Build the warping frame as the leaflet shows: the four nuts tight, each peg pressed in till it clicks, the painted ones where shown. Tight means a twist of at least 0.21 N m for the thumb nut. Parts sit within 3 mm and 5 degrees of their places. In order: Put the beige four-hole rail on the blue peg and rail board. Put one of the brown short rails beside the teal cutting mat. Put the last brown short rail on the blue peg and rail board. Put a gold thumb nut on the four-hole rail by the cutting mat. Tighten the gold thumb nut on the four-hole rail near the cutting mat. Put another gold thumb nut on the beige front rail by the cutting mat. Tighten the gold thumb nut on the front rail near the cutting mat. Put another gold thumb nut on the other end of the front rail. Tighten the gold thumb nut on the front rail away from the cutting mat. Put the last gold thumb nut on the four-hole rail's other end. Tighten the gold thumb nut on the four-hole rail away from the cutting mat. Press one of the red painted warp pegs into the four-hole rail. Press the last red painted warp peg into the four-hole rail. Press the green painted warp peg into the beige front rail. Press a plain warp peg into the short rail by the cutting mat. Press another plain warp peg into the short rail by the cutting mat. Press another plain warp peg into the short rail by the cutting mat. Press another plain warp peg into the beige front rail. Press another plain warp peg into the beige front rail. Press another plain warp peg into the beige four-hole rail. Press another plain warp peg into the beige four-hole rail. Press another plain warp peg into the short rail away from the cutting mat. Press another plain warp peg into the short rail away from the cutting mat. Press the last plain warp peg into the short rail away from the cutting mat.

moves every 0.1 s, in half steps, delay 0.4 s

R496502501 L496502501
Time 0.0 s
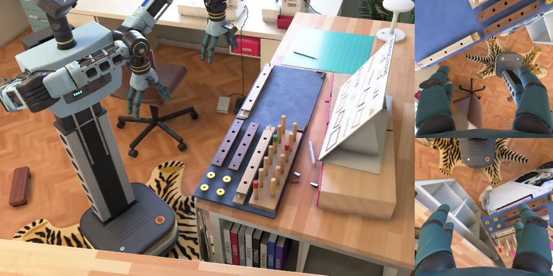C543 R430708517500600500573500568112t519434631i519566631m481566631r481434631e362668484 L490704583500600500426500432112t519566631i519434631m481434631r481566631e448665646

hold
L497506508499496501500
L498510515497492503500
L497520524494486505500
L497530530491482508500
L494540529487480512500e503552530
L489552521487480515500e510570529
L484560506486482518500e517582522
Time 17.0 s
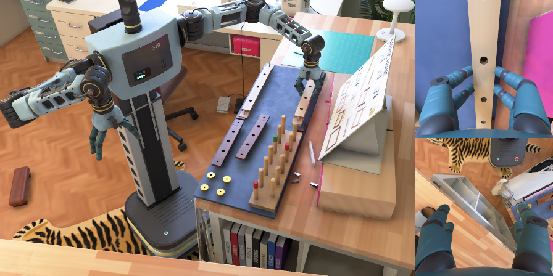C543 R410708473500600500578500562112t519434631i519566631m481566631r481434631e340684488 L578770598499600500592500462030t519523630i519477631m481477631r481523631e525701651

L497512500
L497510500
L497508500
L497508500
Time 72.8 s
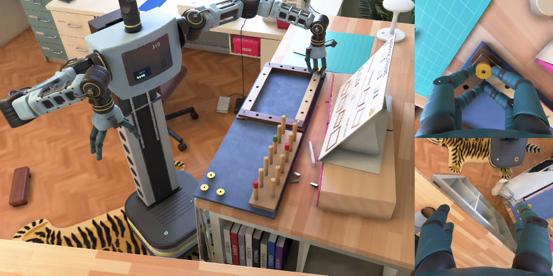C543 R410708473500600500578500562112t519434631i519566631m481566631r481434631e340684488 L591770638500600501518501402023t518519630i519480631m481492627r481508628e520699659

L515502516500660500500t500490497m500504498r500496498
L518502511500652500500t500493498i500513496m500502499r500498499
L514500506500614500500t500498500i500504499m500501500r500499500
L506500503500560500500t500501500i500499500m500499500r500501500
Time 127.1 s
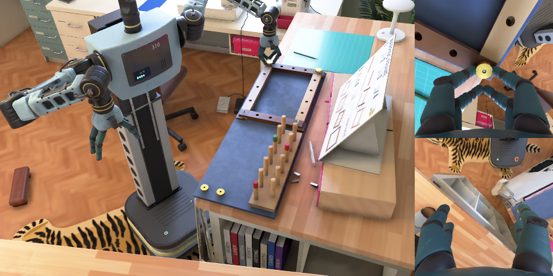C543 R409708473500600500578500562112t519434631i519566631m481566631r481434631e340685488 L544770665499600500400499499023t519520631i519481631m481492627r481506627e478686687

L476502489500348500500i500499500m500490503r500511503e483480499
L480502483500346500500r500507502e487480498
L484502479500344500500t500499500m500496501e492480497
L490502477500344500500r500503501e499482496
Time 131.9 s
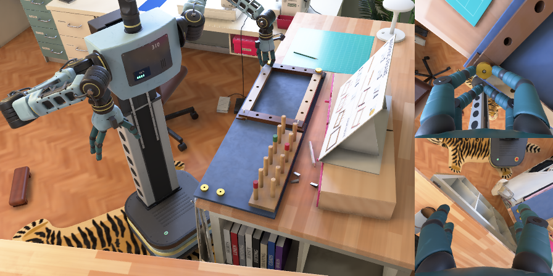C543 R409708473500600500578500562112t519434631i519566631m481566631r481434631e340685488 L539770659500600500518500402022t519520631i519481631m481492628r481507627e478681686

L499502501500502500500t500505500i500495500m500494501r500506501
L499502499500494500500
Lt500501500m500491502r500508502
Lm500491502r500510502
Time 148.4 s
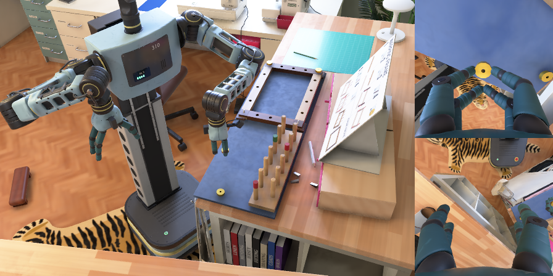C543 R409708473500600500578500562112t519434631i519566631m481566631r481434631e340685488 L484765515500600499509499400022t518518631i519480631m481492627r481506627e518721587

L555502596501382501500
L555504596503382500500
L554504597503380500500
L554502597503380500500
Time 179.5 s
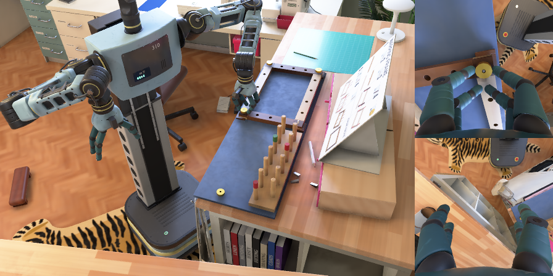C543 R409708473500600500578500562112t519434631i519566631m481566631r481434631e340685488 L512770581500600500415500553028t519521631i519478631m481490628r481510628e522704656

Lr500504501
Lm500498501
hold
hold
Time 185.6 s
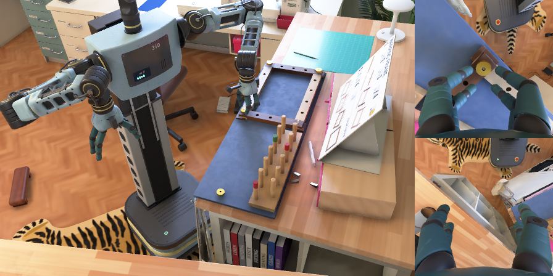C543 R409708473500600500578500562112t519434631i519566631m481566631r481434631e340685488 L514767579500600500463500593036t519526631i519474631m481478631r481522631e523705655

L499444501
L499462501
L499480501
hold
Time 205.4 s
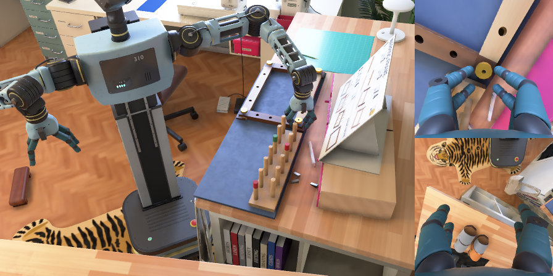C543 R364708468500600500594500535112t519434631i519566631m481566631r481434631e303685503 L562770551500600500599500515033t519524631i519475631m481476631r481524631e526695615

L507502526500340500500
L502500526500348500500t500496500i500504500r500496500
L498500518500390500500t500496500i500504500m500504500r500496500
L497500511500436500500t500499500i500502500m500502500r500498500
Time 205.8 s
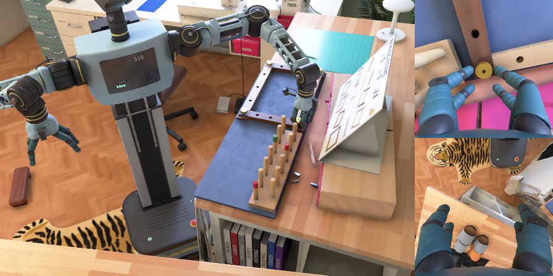C543 R364708468500600500594500534112t519434631i519566631m481566631r481434631e303685503 L565770553500600500550500587033t519524631i519475631m481476631r481524631e526696615

Lt500494498i500510497m500509497r500491497
Lt500490496i500517494m500515494r500485494
Lt500488496i500519493m500516494r500484494
Lt500487496i500519493m500513495r500487495
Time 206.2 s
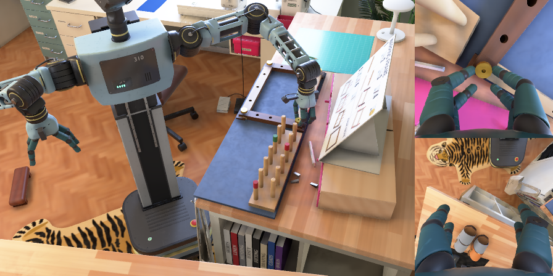C543 R364708468500600500594500534112t519434631i519566631m481566631r481434631e303685503 L566770557500600500477500597025t519520631i519479631m481480631r481519631e525694617

L499500501500508500500t500485494i500522491m500510496r500490496
L499500493500550500500t500484494i500523490m500509496r500490496
L499500484500598500500t500485494r500492496
L497500479500634500500t500486495i500522491m500507496
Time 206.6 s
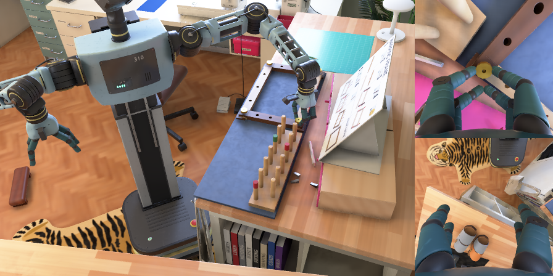C543 R364708468500600500594500535112t519434631i519566631m481566631r481434631e303685503 L566770557500600500470500595022t519519630i519481630m481493626r481506626e525694617

L493500477500652500500t500487495i500521492m500506497r500494497
L485500478499658499500i500520492
L481500482499660499500t499488496m500505498r500495498
L478500485499660499500i500519493
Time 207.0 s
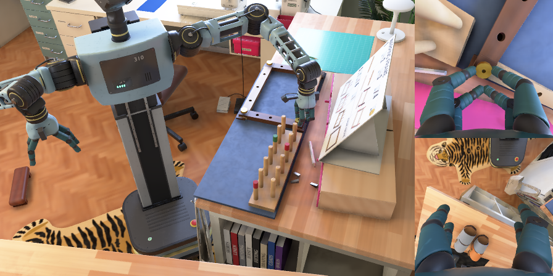C543 R364708468500600500594500535112t519434631i519566631m481566631r481434631e303685503 L566770556500600500501500600021t519518630i519481630m481494626r481506626e525694617

L475500490500660500500
L473500495500660500500t500488496r500495498
L472500502500662500500i500518493m500504498r500496498e497496514
L471502507500662500500
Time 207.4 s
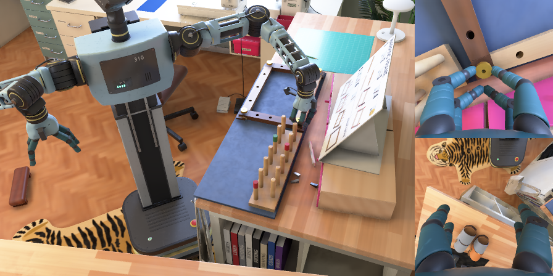C543 R364708468500600500594500535112t519434631i519566631m481566631r481434631e303685503 L565770552500600500570500572022t519518630i519481631m481494626r481506627e526696615

L474500513500662500500t500489497i500517494m500503499r500497499
L478500517500660500500
L482502522499660499500t500490497
L486502526500660500500i500516495m500502499r500498499
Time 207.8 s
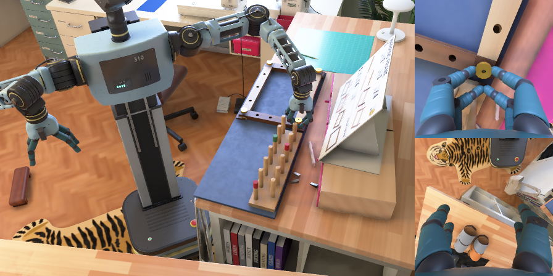C543 R364708468500600500594500534112t519434631i519566631m481566631r481434631e303685503 L560770551500600500598500480022t518518630i519481631m481493627r481506627e526695615

L492502527500660500500t500492498i500513496m500501500r500500499
L497502527500660500500i500511496m500499500r500502500e491492519
L504502529500660500500t500493498m500498501r500502501
L510502526500662500500i499510497m500497501r500502501
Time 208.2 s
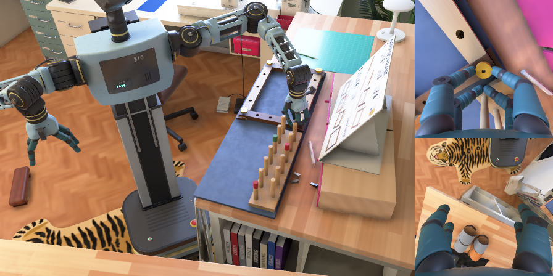C543 R364708468500600500594500535112t519434631i519566631m481566631r481434631e303685503 L557770553500600500545500411022t518519631i519481631m481493627r481506627e524694618

L515502522500662500500t500493498m500498501
L519502518500662500500m500499500
L522502512500660500500i499511497
L524502508500660500500
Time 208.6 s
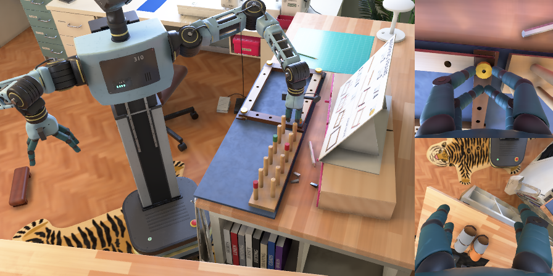C543 R364708468500600500594500535112t519434631i519566631m481566631r481434631e303685503 L557770557500600500459500409022t519519631i519481631m481492627r481508628e523692621

L524502503500660500500
L524502497500662500500i499512496m500501500r500499500
L522502491500654500500t500494498i499509497
L515502492499614499500t500498499i500503499m500501500r500499500
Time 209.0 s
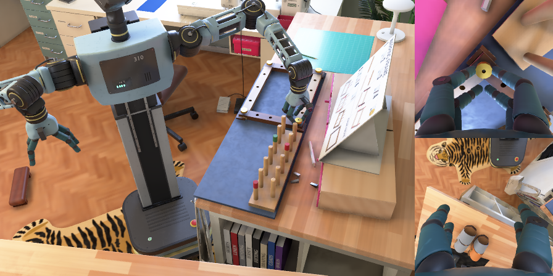C543 R364708468500600500594500535112t519434631i519566631m481566631r481434631e303685503 L560770560500600500403500475023t519519631i519480631m481491628r481509628e523691622

L507502496499558499500t500501500i500499500m500498500r500502500e500508503
L496502504499480499500t500503500i500497500m500496500r500504500
L487500509500414500500t500505500i500495500m500494500r500506500
L478502512500370500500t500505500i500495500m500490502r500511502
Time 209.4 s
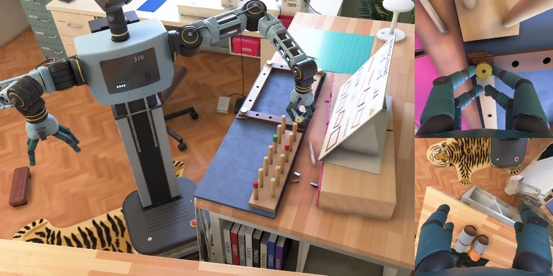C543 R364708468500600500594500535112t519434631i519566631m481566631r481434631e303685503 L564770559499600500418499558023t519519631i519480631m481491628r481508628e524692620

L474500507500350500500t500502500i500498500m500490503r500511503
L473500503500342500500m500491503r500509503
L473500497500340500500m500494502r500506502
L473502492500340500500
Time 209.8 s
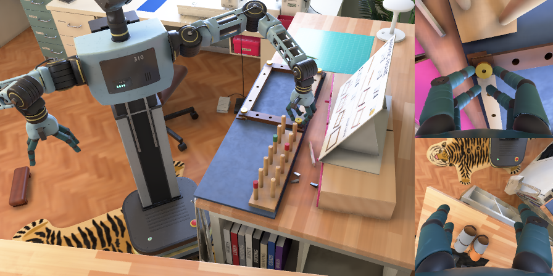C543 R364708468500600500594500535112t519434631i519566631m481566631r481434631e303685503 L564770560500600500417500556029t519522631i519478631m481488628r481512628e523693620

L477502486500340500500m500498500r500502500e500500500
L481502482499338501500e501506499
L485500478499338501500m500499500
L491500478500338500500
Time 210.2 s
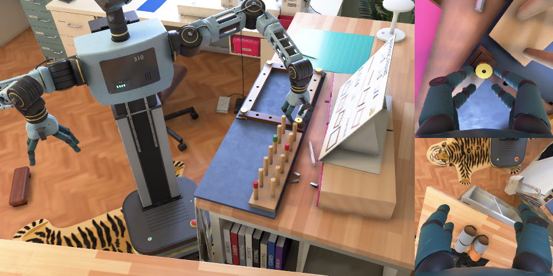C543 R364708468500600500594500534112t519434631i519566631m481566631r481434631e303685503 L560770560500600500407500464033t519525631i519475631m481477631r481523631e522691622

L495500477500340500500
L501502477500340500500
L507502478500340500500
L512502478500340500500
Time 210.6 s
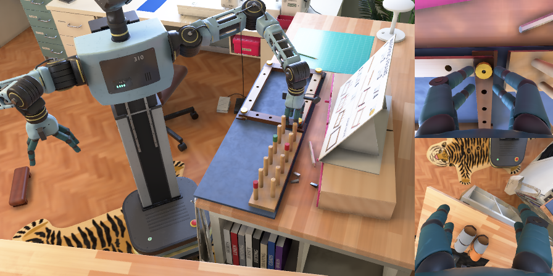C543 R364708468500600500594500535112t519434631i519566631m481566631r481434631e303685503 L557770557500600500470500405033t519524631i519475631m481476631r481524631e523692621

L516502482500340500500
L520502487500338500500
L522502494500338500500
L524500500500338500500
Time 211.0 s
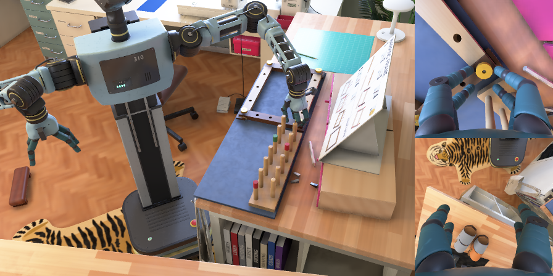C543 R364708468500600500594500535112t519434631i519566631m481566631r481434631e303685503 L557770553500600500555500417033t519524631i519475631m481476631r481524631e524693618

L524500505500340500500
L522500510500340500500
L519502515500340500500
L516502521500340500500e498498510
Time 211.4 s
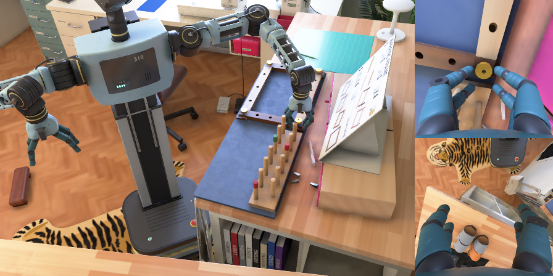C543 R364708468500600500594500535112t519434631i519566631m481566631r481434631e303685503 L561770551500600500600500491033t519524631i519475631m481476631r481524631e525695615

L512500525501340499500t500495500i500505500m500505500r500495500e495496513
L507500526501340499500e494494517
L502500526500348500500t500495500i500505500m500505500r500495500
L498502518500388500500t500498499i500503499m500502499r500497499
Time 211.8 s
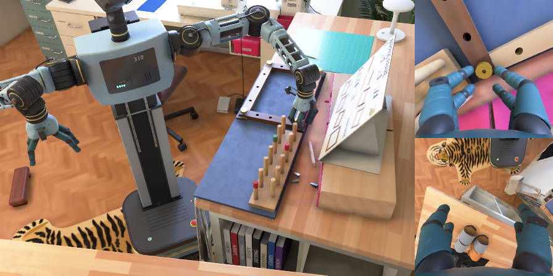C543 R364708468500600500594500535112t519434631i519566631m481566631r481434631e303685503 L565770552500600500569500572033t519524631i519475631m481476631r481524631e526695615

Lt500493497i500512496m500511496r500489496
L497502506500474500500t500486495i500522491m500519492r500481492
Lt500484494i500525489m500522490r500478490
Lm500515493r500485493
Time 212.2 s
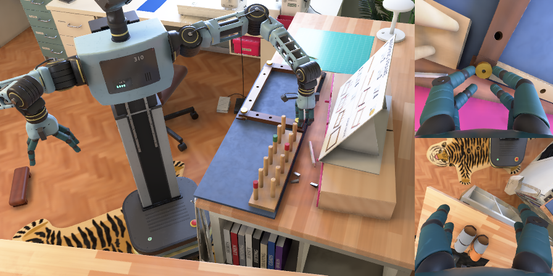C543 R364708468500600500594500534112t519434631i519566631m481566631r481434631e303685503 L566770556500600500490500600025t519520631i519479631m481481631r481519631e525695616

Lt500483494i500526489m500511495r500489495
L497500500500508500500
L499500493500550500500
L499500484500596500500t500484494i500525489m500510495r500490495
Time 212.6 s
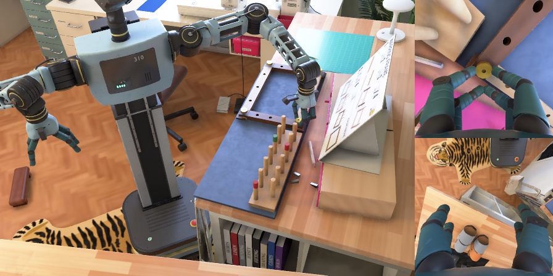C543 R364708468500600500594500535112t519434631i519566631m481566631r481434631e303685503 L566770557500600500472500596022t519519630i519481630m481494626r481506626e525694617

L497500479500634500500t500486495i500523490m500508496r500492496
L493500477499652499500t500487495i500522491m500506497r500494497
L485500478499658499500t500488496i500520492m500505498r500495498
L481500482499660499500
L477500486500660500500i500519493m500505498r500495498
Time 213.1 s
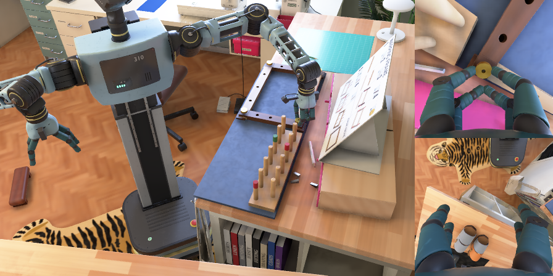C543 R364708468500600500594500535112t519434631i519566631m481566631r481434631e303685503 L566770556500600500494500600021t519518630i519481631m481494626r481506626e525695617

L475500490500660500500t500489496m500504498r500496498
L472502496500660500500i500518494m500504499
L472500502500660500500t500489497m500503499r500497499
L473500509500660500500t500490497i500517494e495496518
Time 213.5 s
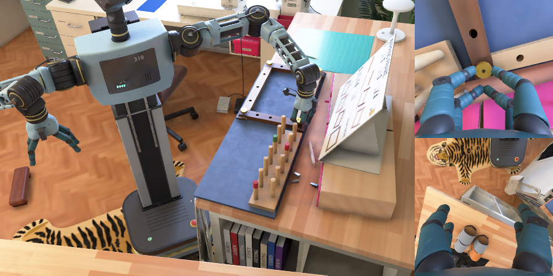C543 R364708468500600500594500535112t519434631i519566631m481566631r481434631e303685503 L565770552500600500571500570022t519518630i519481631m481494627r481506627e526696615

L474500513500660500500m500502499r500498499e490494522
L478502517500660500500t500491497i500515495m500501500r500499500
L482502522500660500500i500513495m500500499r500499500
L488502525500660500500t500492498i500513496m500499500r500501500
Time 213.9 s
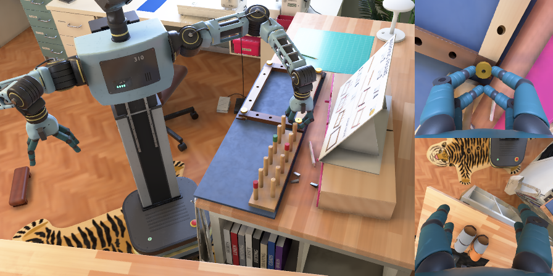C543 R364708468500600500594500535112t519434631i519566631m481566631r481434631e303685503 L561770551500600500599500489022t519518630i519480631m481493627r481506627e526695615

L493502528500660500500i500512496
L499502528500662500500
L506502527500662500500i500513496
L510502526500662500500
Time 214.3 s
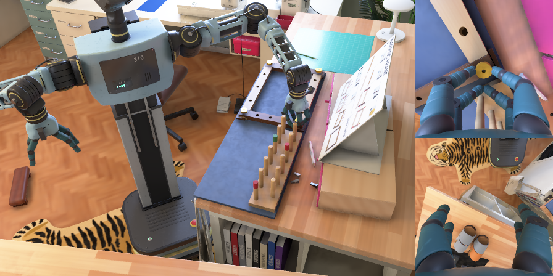C543 R364708468500600500594500534112t519434631i519566631m481566631r481434631e303685503 L557770553500600500554500416022t519519631i519481631m481493627r481507627e524694618

L515502522500660500500
L519502518500660500500e495500510
L522502512500660500500
L524502508500660500500
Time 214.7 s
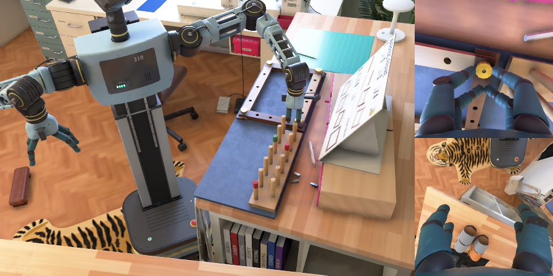C543 R364708468500600500594500535112t519434631i519566631m481566631r481434631e303685503 L557770556500600500479500402023t519519631i519481631m481492627r481508627e523692621

L525502501500660500500
L526502496500662500500
L522502491500654500500t500494498i500509497
L515502492499614499500t500498499i500503499
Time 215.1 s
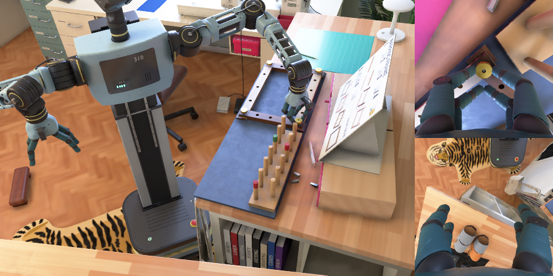C543 R364708468500600500594500535112t519434631i519566631m481566631r481434631e303685503 L559770560500600500411500455022t519519631i519481631m481492627r481508627e522691622

L506502495499558499500t500501500i500499500m500499500r500501500
L496502504499480499500t500503500i500497500m500497500r500503500
L487500509500414500500t500505500i500495500m500494501r500506501
L478500512500370500500t500505500i500495500m500489502r500511502e491492519
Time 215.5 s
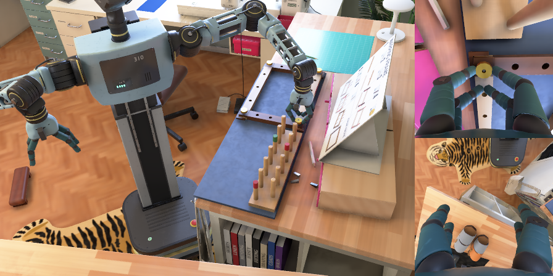C543 R364708468500600500594500535112t519434631i519566631m481566631r481434631e303685503 L564770560499600500414499551023t519519631i519481631m481492627r481508627e524693620

L476500509500350500500t500502500i500498500m500488503r500512503
L473502503500342500500m500490503r500510503
L472502499500340500500m500493502r500507502
L473502492500338500500
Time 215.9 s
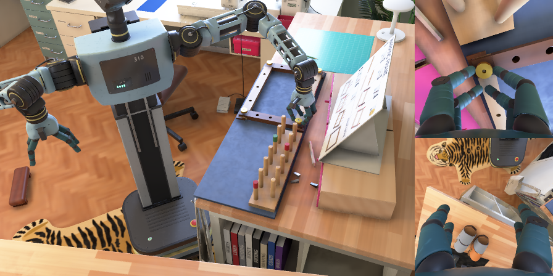C543 R364708468500600500594500535112t519434631i519566631m481566631r481434631e303685503 L564770559500600500418500557029t519523631i519478631m481490627r481510627e524693620

L477500486500338500500
L481500482499340501500
L484500479499340501500
L490502477500340500500e505510493
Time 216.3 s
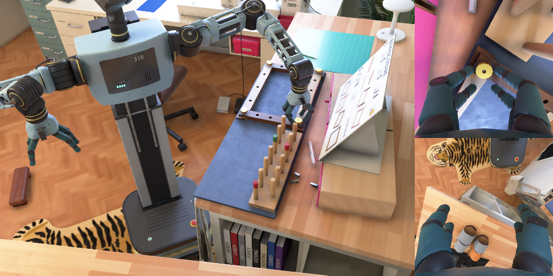C543 R364708468500600500594500534112t519434631i519566631m481566631r481434631e303685503 L560770560500600500403500476034t519525631i519475631m481478630r481522631e523692622

L495502477500338500500
L503502476500338500500
L507502478500338500500
L511502479500340500500
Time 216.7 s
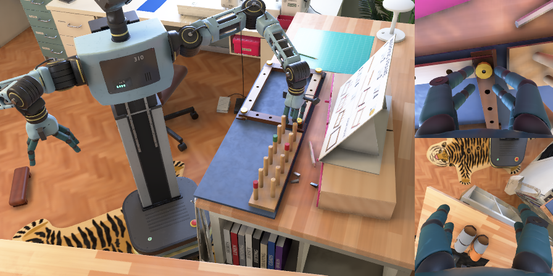C543 R364708468500600500594500535112t519434631i519566631m481566631r481434631e303685503 L557770558500600500448500414033t519525631i519475631m481476631r481524631e523691621

L516502482500340500500
L520500487500340500500
L523500493500340500500
L524502500500340500500
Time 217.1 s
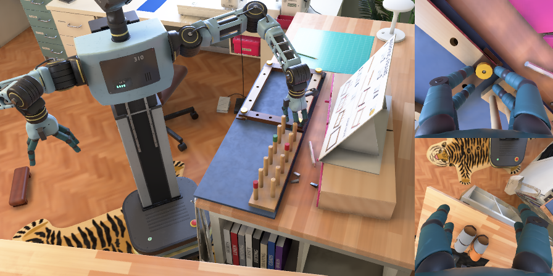C543 R364708468500600500594500535112t519434631i519566631m481566631r481434631e303685503 L557770553500600500545500411033t519525631i519475631m481476631r481524631e524693618

L524502505500340500500
L522502510500340500500
L519500515500340500500
L516500521500338500500
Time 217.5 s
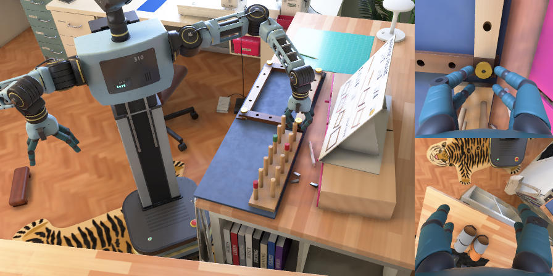C543 R364708468500600500594500535112t519434631i519566631m481566631r481434631e303685503 L560770551500600500598500479033t519525631i519475631m481476631r481524631e525695615

L512500525500338500500t500495500i500505500m500504500r500495500e497496514
L507500526501340499500
L502500526500348500500t500495500i500505500m500504500
L498502518500390500500t500499500i500502500m500501500r500499500
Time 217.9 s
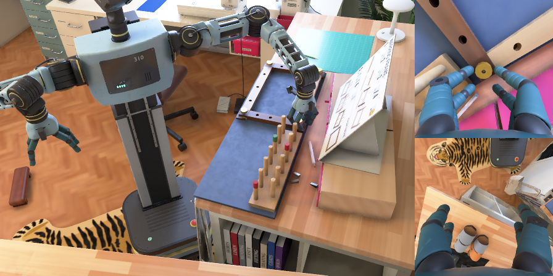C543 R364708468500600500594500535112t519434631i519566631m481566631r481434631e303685503 L564770552500600500578500563033t519525631i519475631m481476631r481524631e526696614

L497502511500436500500t500493498i500511496m500510497r500490497
L497502506t500487495i500521492m500519493r500481493
Lt500486494i500523490m500520491r500480491
Lt500492497i500514495m500505498r500495498
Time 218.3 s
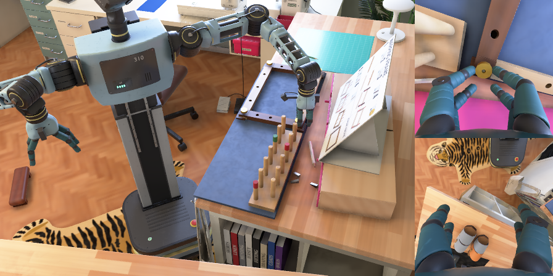C543 R364708468500600500594500534112t519434631i519566631m481566631r481434631e303685503 L566770555500600500511500599026t519521631i519479631m481479631r481520631e525695616

Lr500502501
L497500500500508500500r500501501
L499500493500550500500
L498500486500598500500
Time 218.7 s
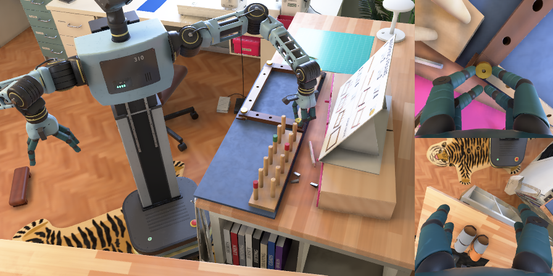C543 R364708468500600500594500535112t519434631i519566631m481566631r481434631e303685503 L566770557500600500473500596022t518519631i519481631m481491627r481508627e525694617

L495500480499634499500t500494498i500511496m500498501r500502500
L491500478499650499500t500492497i500514495m500501500r500499499
L485500478499658499500t500490497i500517494m500503499r500497498
L480500481500660500500t500489496i500520492m500506497r500494497
